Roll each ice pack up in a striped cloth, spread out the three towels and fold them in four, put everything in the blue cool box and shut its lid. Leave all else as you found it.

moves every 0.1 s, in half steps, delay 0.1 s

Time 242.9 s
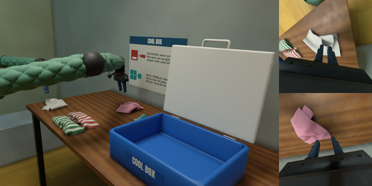C516 R475604615514598516430498572039e447536481 L335613619525592471499530595015e197563659

L492500507502532487500
L494496508503532485500
L495498507506530482500
L495500507507528481500
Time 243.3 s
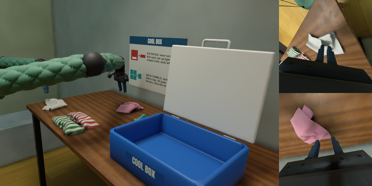C516 R475605615514598516430498572039e447536481 L333614621527590467524527593011e194565658

L494504505509528479500
L494506505509528479503
L494508505510528481500
L495508504510528481497e492514497
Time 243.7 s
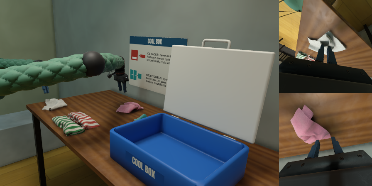C516 R474605615514598516430498572039e447536481 L332615622533588466547516587013e189569657

L495510504509528479500e486514496
L494510502507528481497
L494512502507528481500
L498510501509528479495
